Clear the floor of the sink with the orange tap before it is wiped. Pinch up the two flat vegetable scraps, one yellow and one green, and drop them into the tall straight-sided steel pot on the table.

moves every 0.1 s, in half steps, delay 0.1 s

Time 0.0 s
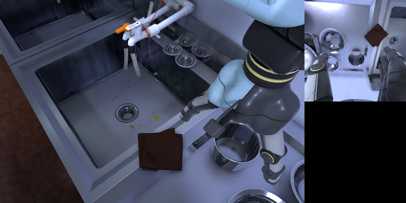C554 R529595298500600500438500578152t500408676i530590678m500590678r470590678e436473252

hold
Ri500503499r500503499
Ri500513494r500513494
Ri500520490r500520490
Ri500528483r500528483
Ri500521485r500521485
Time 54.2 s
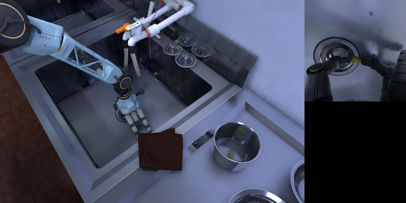C554 R460736396507599490557488419029t500473658i530624657m500526660r470625657e400575360

hold
Rt500504500m500495500
Rt500503500m500495501
Rt500503500m500496501
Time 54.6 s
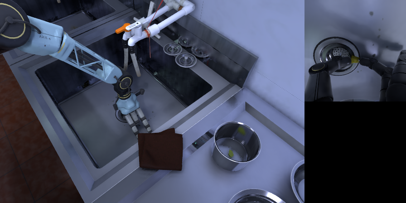C554 R460736396507599490557488419020t500478658i530624657m500521660r470625657e400575360

R498502500t500503500m500496501
Rt500499499m500499499r500499501
Rt500501498i500496503m500496498r500493506
Rt500500498i500492506
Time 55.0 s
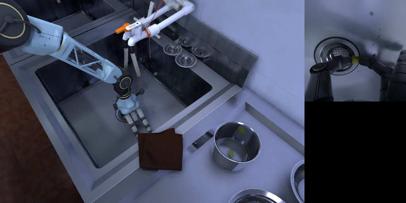C554 R460736396507599490557488419016t500480658i530624657m500519660r470625657e400575360

R500502498t500502499i500492506m500495499r500492506
Ri500492506r500492506
Ri500492506r500492506
Ri500492505r500492505
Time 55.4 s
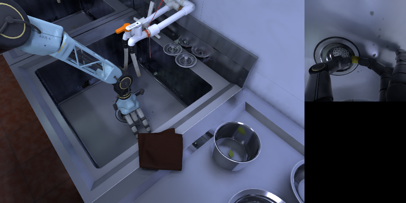C554 R460736396507599490557488419015t500480657i530615664m500518659r470615664e400575360

Ri500492505r500492505
Ri500492505m500496498r500492505
R500500498i500492504r500492504
R502496496
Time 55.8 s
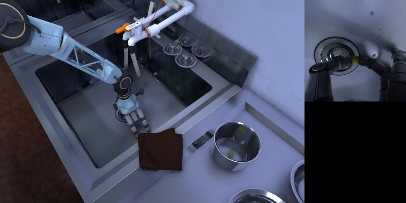C554 R460736396507599490557488419014t500480657i530606671m500517659r470606671e400575360

R502492494t500502500i500496502m500496499
R505488492
R509482487
R513474485
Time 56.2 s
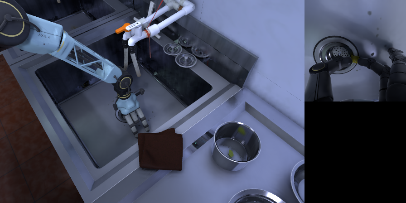C554 R461735395507599490557488419013t500480657i530600673m500516659r470600673e400573360

R516468479
R516466477
R509476485
hold
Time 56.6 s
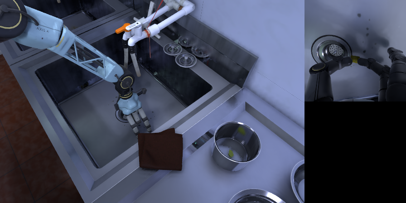C554 R464729391507599490557488418013t500480658i530600674m500516659r470600673e403566359

hold
hold
R481484485
R460466471
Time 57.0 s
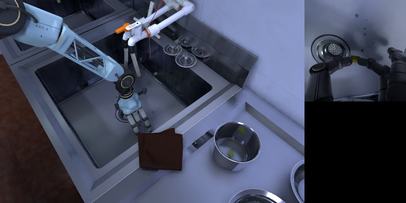C554 R464727390507599490557488418013t500480658i530600674m500516659r470600673e403565359

R445444462
R437432455
R437420453
R439412456
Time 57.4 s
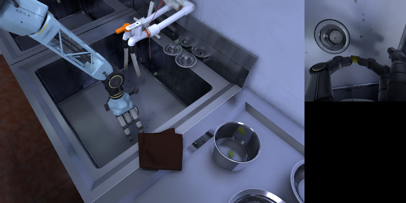C554 R454717383507599491557488418013t500480658i530600674m500516659r470600673e397550358

R447406462500500502500
R454400469
R466394476
R475390480
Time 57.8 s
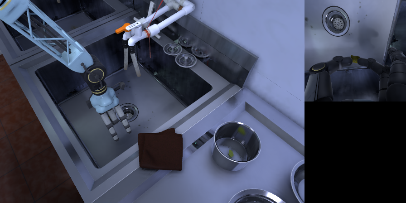C554 R442698374507599492557490418013t500480658i530600674m500516659r470600673e389527352

R487386485500500502500
R499386488m500496498
R517388483
R536396478500500502500
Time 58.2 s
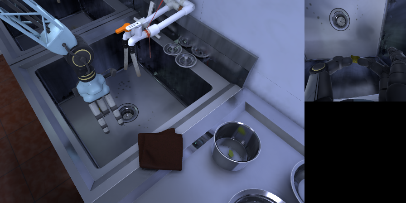C554 R439674371506600493557491418012t500480658i530600674m500516659r470600673e382508342

R556408470
R575420463
R587438460e538472471
R597452457500500502500e550484475
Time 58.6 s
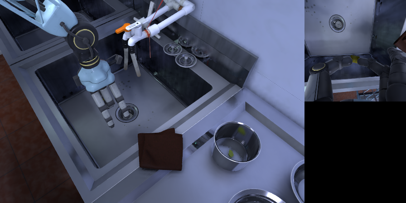C554 R449654365506600493557491418012t500480658i530600674m500516659r470600673e384495331

R603466455
R604474453
R603476455
R603478455502502500500
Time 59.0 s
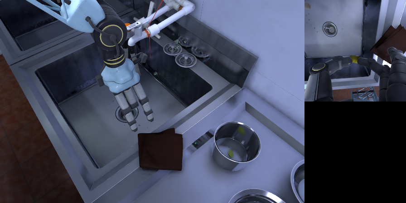C554 R470646356504600494557492418012t500480658i530600674m500516659r470600673e396493326

R605478455
R606478453502500500500
R604476453
R604476453502500502500
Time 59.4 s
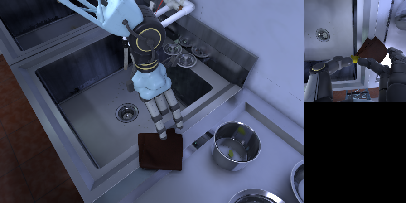C554 R492641347504600495557493418012t500480658i530600674m500515659r470600673e410494322

R603478455
R605482455
R603486455502500500500
R605490455
